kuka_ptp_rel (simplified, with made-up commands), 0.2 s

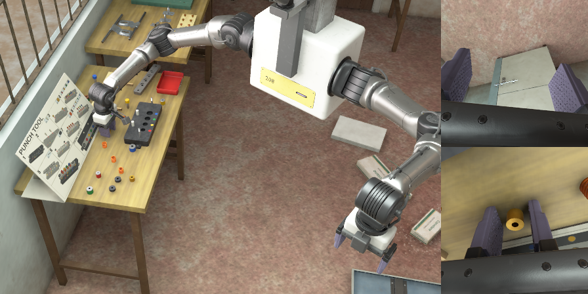R joints -3 65 -9 88 -115 78 -107, 379 -586 14, 0 0 -100, 94 33 0, 33. L joints 123 53 -119 63 108 -98 6, 577 511 436, 0 0 -100, 0 100 0, 94. Torso joints 367. Base. Camera 1327 685 1428, -57 -44 -70, -62 78 2

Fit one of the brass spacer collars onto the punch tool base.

R: GRIP(0.5)
